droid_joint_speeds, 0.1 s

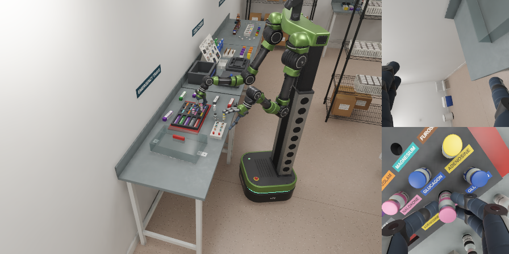R joints -9 20 79 14 -64 156, 643 -114 71, -2 -2 -100, -87 -50 3, 15, tips 0 -16 145, 12 16 146, -12 16 146. L joints 25 0 135 -1 -104 -2, 529 431 317, 86 40 -33, -31 -11 -94, 126, tips 0 75 145, 12 -74 147, -12 -74 147. Torso joints 736. Base. Camera 853 1838 1364, -5 -79 -61, -100 8 -2

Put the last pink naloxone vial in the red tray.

[0.00, -0.01, -0.04, 0.01, 0.05, -0.02, 1.00, 0.000, 0.000, 0.000, 0.000, 0.000, 0.000, 0.000, 0.000, 0.000, 0.00, 0.00, 0.00, 0.00, 0.00, 0.00, 0.00, 0.000, 0.000, 0.000, 0.000, 0.000, 0.000, 0.000, 0.000, 0.000, 0.000, 0.000, 0.000, 0.00]
